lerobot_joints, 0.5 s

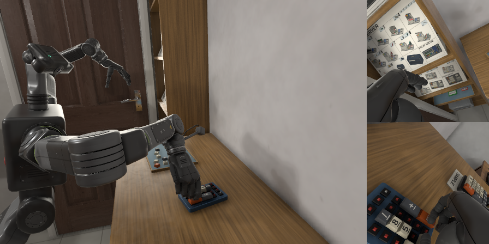R joints 135 70 -127 115 76 -106 133, 412 -435 30, 1 7 -100, -7 -100 -7, 8, tips 18 30 106, 18 63 107, 6 43 73, -10 40 63, -21 39 59. L joints 5 128 43 110 115 -77 42, 405 274 310, 0 0 -100, -100 0 0, 96, tips 15 12 123, 21 -106 124, 4 -106 125, -13 -107 122, -28 -104 102. Torso joints 191. Base. Camera 118 -959 451, 46 84 -29, 87 -49 -5
{"right_j1.pos": 134.9, "right_j2.pos": 69.8, "right_j3.pos": -127.5, "right_j4.pos": 115.4, "right_j5.pos": 75.5, "right_j6.pos": -105.6, "right_j7.pos": 133.4, "right_grip.pos": 8, "right_thumb_x.pos": 17.9, "right_thumb_y.pos": 30.5, "right_thumb_z.pos": 106.4, "right_index_x.pos": 18.0, "right_index_y.pos": 63.0, "right_index_z.pos": 106.8, "right_middle_x.pos": 6.0, "right_middle_y.pos": 43.1, "right_middle_z.pos": 73.3, "right_ring_x.pos": -10.0, "right_ring_y.pos": 40.1, "right_ring_z.pos": 63.2, "right_little_x.pos": -21.2, "right_little_y.pos": 39.0, "right_little_z.pos": 58.6, "left_j1.pos": 5.2, "left_j2.pos": 127.5, "left_j3.pos": 42.7, "left_j4.pos": 109.6, "left_j5.pos": 115.1, "left_j6.pos": -77.3, "left_j7.pos": 42.3, "left_grip.pos": 100, "left_thumb_x.pos": 15.0, "left_thumb_y.pos": 12.0, "left_thumb_z.pos": 123.1, "left_index_x.pos": 21.1, "left_index_y.pos": -105.6, "left_index_z.pos": 124.2, "left_middle_x.pos": 4.0, "left_middle_y.pos": -106.2, "left_middle_z.pos": 125.3, "left_ring_x.pos": -12.6, "left_ring_y.pos": -106.9, "left_ring_z.pos": 121.5, "left_little_x.pos": -28.2, "left_little_y.pos": -104.4, "left_little_z.pos": 102.2, "t1.pos": 190.9, "forward.pos": 0.0, "left.pos": 0.0, "turn_left.pos": 0.0}

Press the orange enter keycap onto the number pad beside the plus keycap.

{"right_j1.pos": 134.3, "right_j2.pos": 69.9, "right_j3.pos": -127.5, "right_j4.pos": 115.2, "right_j5.pos": 75.5, "right_j6.pos": -105.1, "right_j7.pos": 133.3, "right_grip.pos": 9, "right_thumb_x.pos": 17.9, "right_thumb_y.pos": 30.3, "right_thumb_z.pos": 106.8, "right_index_x.pos": 17.1, "right_index_y.pos": 64.5, "right_index_z.pos": 109.1, "right_middle_x.pos": 6.0, "right_middle_y.pos": 43.4, "right_middle_z.pos": 73.9, "right_ring_x.pos": -10.0, "right_ring_y.pos": 40.1, "right_ring_z.pos": 65.5, "right_little_x.pos": -20.9, "right_little_y.pos": 39.5, "right_little_z.pos": 58.6, "left_j1.pos": 5.1, "left_j2.pos": 127.7, "left_j3.pos": 42.8, "left_j4.pos": 109.4, "left_j5.pos": 115.2, "left_j6.pos": -77.4, "left_j7.pos": 42.2, "left_grip.pos": 100, "left_thumb_x.pos": 15.0, "left_thumb_y.pos": 12.0, "left_thumb_z.pos": 123.1, "left_index_x.pos": 21.1, "left_index_y.pos": -105.6, "left_index_z.pos": 124.2, "left_middle_x.pos": 4.0, "left_middle_y.pos": -106.2, "left_middle_z.pos": 125.3, "left_ring_x.pos": -12.6, "left_ring_y.pos": -106.9, "left_ring_z.pos": 121.5, "left_little_x.pos": -28.2, "left_little_y.pos": -104.3, "left_little_z.pos": 102.2, "t1.pos": 190.3, "forward.pos": -0.2, "left.pos": 0.0, "turn_left.pos": 0.0}
